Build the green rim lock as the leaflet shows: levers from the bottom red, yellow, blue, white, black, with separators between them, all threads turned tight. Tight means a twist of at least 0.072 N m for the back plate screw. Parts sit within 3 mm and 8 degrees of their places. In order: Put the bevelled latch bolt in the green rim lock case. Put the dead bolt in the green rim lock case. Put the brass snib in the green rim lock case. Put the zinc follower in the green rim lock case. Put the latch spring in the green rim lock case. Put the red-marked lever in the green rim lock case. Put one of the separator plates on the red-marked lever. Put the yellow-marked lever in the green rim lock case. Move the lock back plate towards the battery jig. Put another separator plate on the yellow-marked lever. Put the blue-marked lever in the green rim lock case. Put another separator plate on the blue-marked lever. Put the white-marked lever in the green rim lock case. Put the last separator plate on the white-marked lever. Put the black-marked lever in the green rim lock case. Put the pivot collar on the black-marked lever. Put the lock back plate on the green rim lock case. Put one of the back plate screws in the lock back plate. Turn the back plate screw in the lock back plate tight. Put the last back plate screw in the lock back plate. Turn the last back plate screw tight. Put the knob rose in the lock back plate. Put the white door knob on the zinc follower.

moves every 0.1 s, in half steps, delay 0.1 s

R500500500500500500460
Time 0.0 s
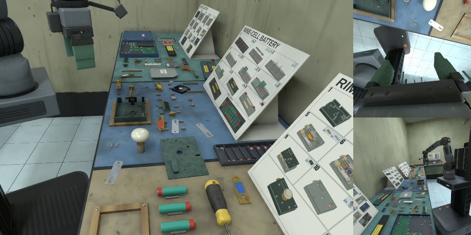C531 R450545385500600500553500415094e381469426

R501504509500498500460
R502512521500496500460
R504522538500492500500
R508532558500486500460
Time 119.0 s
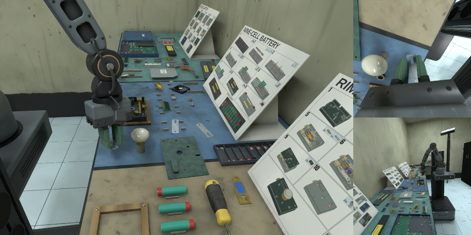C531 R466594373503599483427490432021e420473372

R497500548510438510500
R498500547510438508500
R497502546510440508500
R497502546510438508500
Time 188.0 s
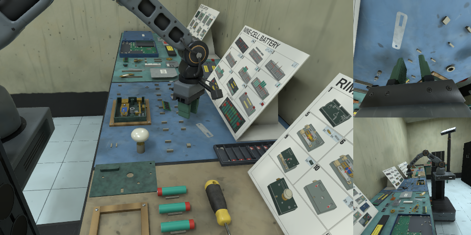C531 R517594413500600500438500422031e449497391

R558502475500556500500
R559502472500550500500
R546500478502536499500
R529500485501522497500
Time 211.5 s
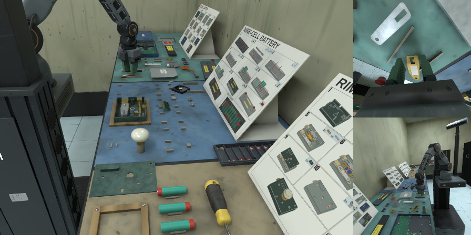C531 R450603526500600500585500447037e414489484

R500516500
R500514500
hold
hold
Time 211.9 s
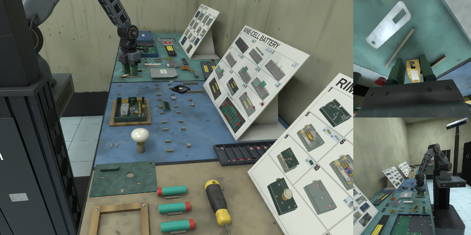C531 R450606526500600500585500447037e416491485

hold
R500502500
R500500500
R497500502
R492500506
R489500505
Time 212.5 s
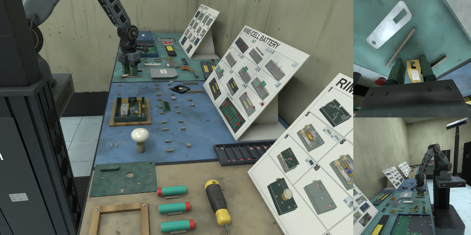C531 R449606527500600500585500447037e416491485

R491500504
R495500503
R498500501
R498500494
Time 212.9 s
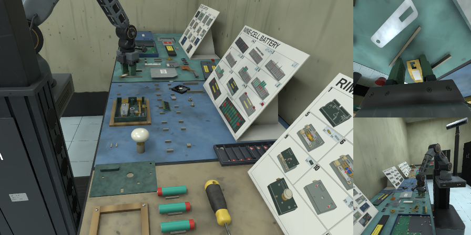C531 R448606528500600500585500447037e415491486

R498500487
R499502491
hold
hold
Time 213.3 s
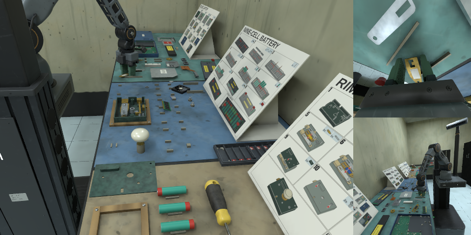C531 R447606526500600500585500447037e415490485

R498500494496488501500
R495498489493478500500
R496500491494484499500
R498502497
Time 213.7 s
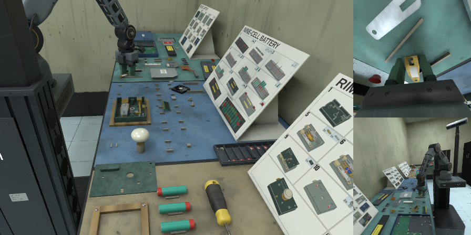C531 R447606525500600497590498456037e414490485

hold
hold
R499502498498500501495
hold
hold
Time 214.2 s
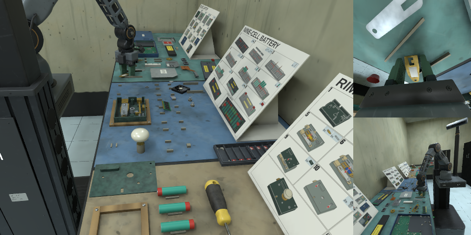C531 R447606525500600497590498457037e414490485

hold
R501502497500500500495
hold
hold
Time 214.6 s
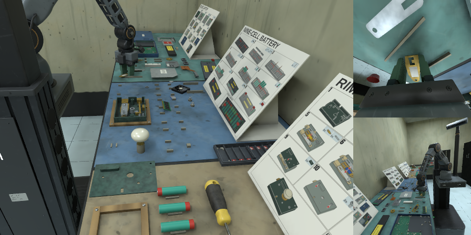C531 R447606525500600497590499457031e414490485

hold
R500502500500500500495
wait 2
R500488500500500500490
R501472497
R503456486500498500500
R507448471501494502500
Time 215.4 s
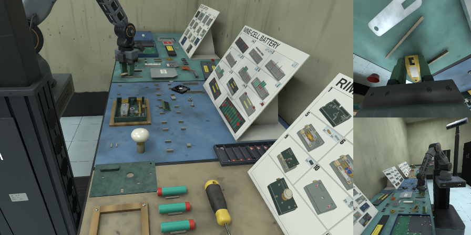C531 R447603524500600497590499457030e413488483

R511458437501488502500
R516472407502484503500
R519486393504482502500
R520496387504480502500
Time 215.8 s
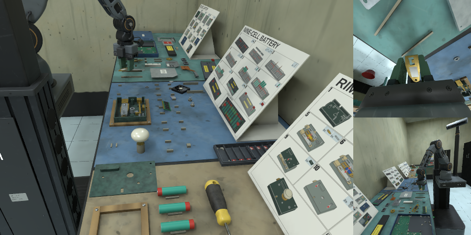C531 R449594511499600499593500465030e411481472

R521500384504476502500
R519500386504476502500
R519500386504476502500
R521500384505474504500
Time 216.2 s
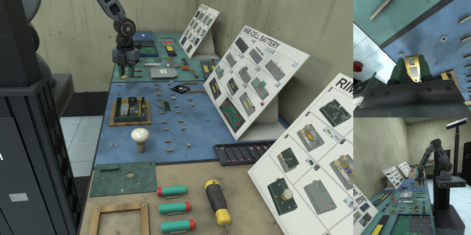C531 R453594486497600502598503481030e411476459

R521500384504474502500
R521502384504476502500
R521502384504478502500
R520502387503480501500
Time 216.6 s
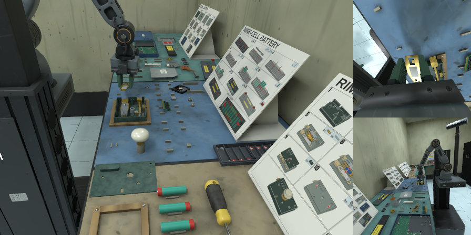C531 R458594460494600506600506500030e413475448

R517504401503486501500
R514506418501490502500
R511508444500492500500
R506510469
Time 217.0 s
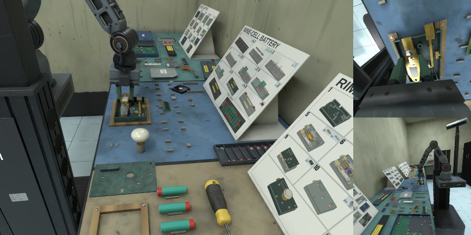C531 R462594439492599509599507512030e416477439

R504508485
hold
hold
hold
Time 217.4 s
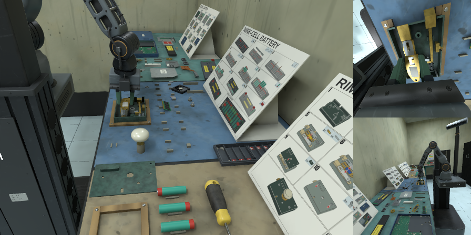C531 R463596434492599508599506514030e418478437

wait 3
R495502511500498500500
R490504521500496500500
R489504522
R489504520500498500500
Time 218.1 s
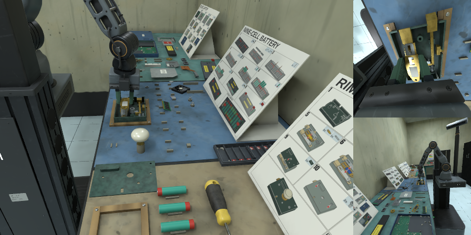C531 R461596437492599508599506515030e417477438

R495504513
R499504506
R500506500
R499506498
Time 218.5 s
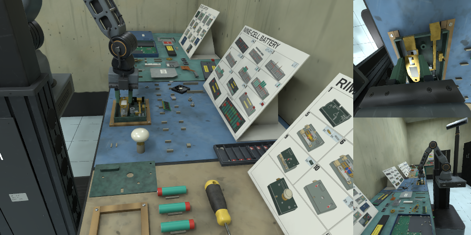C531 R460597440492599508598506516030e418477439

R500508500
R500510500
R500514500
R500518500
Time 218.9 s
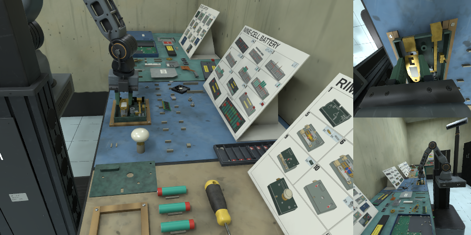C531 R460599439492599508598507516030e419478439

R500512500
R500504500
hold
hold
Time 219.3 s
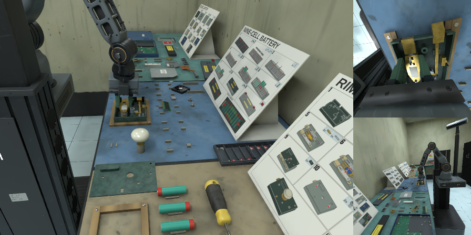C531 R460602439492599508598506516030e421480439

R500502500
hold
R500502500
hold
hold
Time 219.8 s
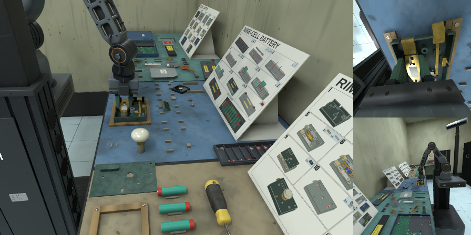C531 R460602439492599508599506516030e421480439

R500500500500500500510
R500500500500500500504
hold
hold
